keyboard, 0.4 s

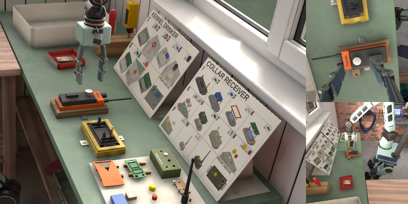R -107 751 1474, 0 100 0, -87 0 -49, 64. Base. Camera 1697, 6 49 87, 99 -13 0

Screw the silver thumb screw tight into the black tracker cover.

> r24 q10 z16
